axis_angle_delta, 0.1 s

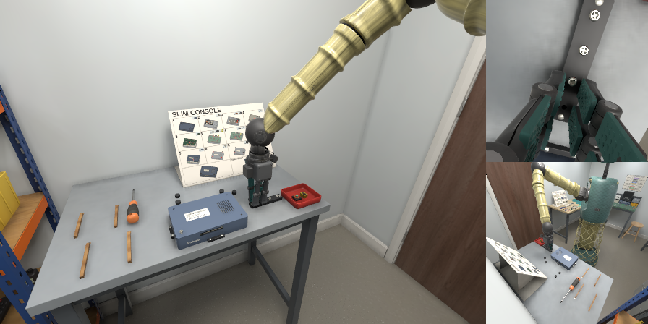R 684 -407 30, 0 -1 -100, -91 42 0, 16. Base. Camera 329 110 472, 57 -70 -44, -77 -63 1

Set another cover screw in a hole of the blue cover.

position: 0.0 -0.1 0.0; gripper: 0.7
base: 0.0 0.0 0.0
